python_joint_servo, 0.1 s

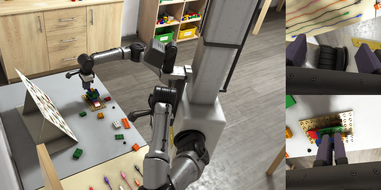R joints 82 61 -83 94 86 -90 2, 537 -401 118, 0 0 -100, 50 -86 0, 8. L joints 128 54 -63 136 149 -108 98, 200 222 427, 1 1 -100, 1 -100 -1, 94. Torso joints 201. Base. Camera 351 903 1182, -9 -76 -64, -99 2 11
right.servo_j([1.430, 1.069, -1.450, 1.637, 1.502, -1.576, 0.035])
right.gripper.move(0.008)
left.servo_j([2.228, 0.946, -1.104, 2.374, 2.606, -1.885, 1.710])
left.gripper.move(0.094)
torso.move(0.201)
base.move(0.000, 0.000, 0.000)

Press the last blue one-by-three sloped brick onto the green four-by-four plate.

right.servo_j([1.421, 1.065, -1.452, 1.632, 1.496, -1.565, 0.036])
right.gripper.move(0.000)
